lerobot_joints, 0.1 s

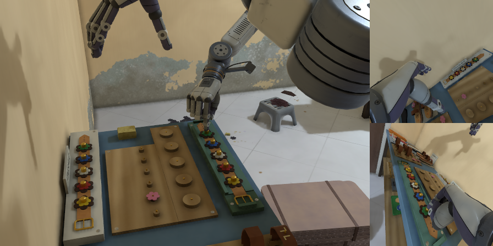R joints 37 78 -72 113 131 -19 -69, 426 -238 32, 12 33 -94, 55 76 34, 0, tips 21 44 80, 17 49 125, 6 44 75, -10 40 66, -22 39 60. L joints 94 19 -69 89 59 -97 63, 610 28 356, 0 0 -100, -100 0 0, 96, tips 15 12 123, 21 -106 124, 4 -106 125, -13 -107 122, -28 -104 102. Torso joints 706. Base. Camera 608 659 546, -12 -87 -48, -99 14 -1
{"right_j1.pos": 36.6, "right_j2.pos": 77.9, "right_j3.pos": -71.8, "right_j4.pos": 112.7, "right_j5.pos": 130.8, "right_j6.pos": -18.8, "right_j7.pos": -69.5, "right_grip.pos": 0, "right_thumb_x.pos": 21.0, "right_thumb_y.pos": 44.4, "right_thumb_z.pos": 80.4, "right_index_x.pos": 17.0, "right_index_y.pos": 49.4, "right_index_z.pos": 124.6, "right_middle_x.pos": 6.1, "right_middle_y.pos": 43.8, "right_middle_z.pos": 74.7, "right_ring_x.pos": -10.1, "right_ring_y.pos": 39.9, "right_ring_z.pos": 66.4, "right_little_x.pos": -22.5, "right_little_y.pos": 38.8, "right_little_z.pos": 59.9, "left_j1.pos": 94.0, "left_j2.pos": 19.0, "left_j3.pos": -69.2, "left_j4.pos": 89.5, "left_j5.pos": 58.6, "left_j6.pos": -97.4, "left_j7.pos": 62.6, "left_grip.pos": 100, "left_thumb_x.pos": 15.1, "left_thumb_y.pos": 12.0, "left_thumb_z.pos": 123.1, "left_index_x.pos": 21.1, "left_index_y.pos": -105.7, "left_index_z.pos": 124.2, "left_middle_x.pos": 4.0, "left_middle_y.pos": -106.2, "left_middle_z.pos": 125.3, "left_ring_x.pos": -12.5, "left_ring_y.pos": -106.9, "left_ring_z.pos": 121.6, "left_little_x.pos": -28.1, "left_little_y.pos": -104.4, "left_little_z.pos": 102.2, "t1.pos": 706.1, "forward.pos": 0.0, "left.pos": 0.0, "turn_left.pos": 0.0}

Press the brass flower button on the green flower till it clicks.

{"right_j1.pos": 35.6, "right_j2.pos": 77.4, "right_j3.pos": -71.4, "right_j4.pos": 111.7, "right_j5.pos": 131.8, "right_j6.pos": -19.0, "right_j7.pos": -71.1, "right_grip.pos": 0, "right_thumb_x.pos": 21.5, "right_thumb_y.pos": 44.1, "right_thumb_z.pos": 80.1, "right_index_x.pos": 16.2, "right_index_y.pos": 51.3, "right_index_z.pos": 125.2, "right_middle_x.pos": 6.1, "right_middle_y.pos": 43.8, "right_middle_z.pos": 74.5, "right_ring_x.pos": -10.2, "right_ring_y.pos": 39.9, "right_ring_z.pos": 66.6, "right_little_x.pos": -22.4, "right_little_y.pos": 38.8, "right_little_z.pos": 59.8, "left_j1.pos": 94.0, "left_j2.pos": 18.8, "left_j3.pos": -69.2, "left_j4.pos": 89.1, "left_j5.pos": 58.6, "left_j6.pos": -97.3, "left_j7.pos": 62.5, "left_grip.pos": 100, "left_thumb_x.pos": 15.1, "left_thumb_y.pos": 12.0, "left_thumb_z.pos": 123.1, "left_index_x.pos": 21.1, "left_index_y.pos": -105.7, "left_index_z.pos": 124.2, "left_middle_x.pos": 4.0, "left_middle_y.pos": -106.2, "left_middle_z.pos": 125.3, "left_ring_x.pos": -12.5, "left_ring_y.pos": -106.9, "left_ring_z.pos": 121.6, "left_little_x.pos": -28.1, "left_little_y.pos": -104.4, "left_little_z.pos": 102.2, "t1.pos": 705.8, "forward.pos": 0.1, "left.pos": 0.0, "turn_left.pos": 0.0}
